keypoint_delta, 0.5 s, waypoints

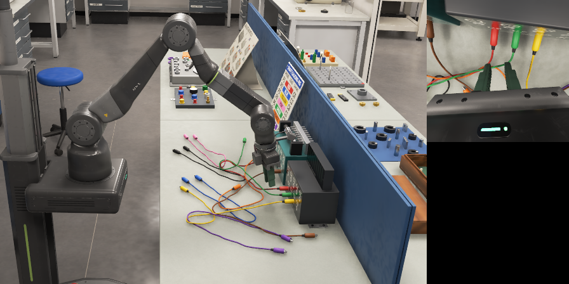R 216 855 1592, 18 98 5, 29 -1 -96, 24. Base. Camera 1786, 1 41 91, 100 -3 0

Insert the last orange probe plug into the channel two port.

R401510549467499512509500527
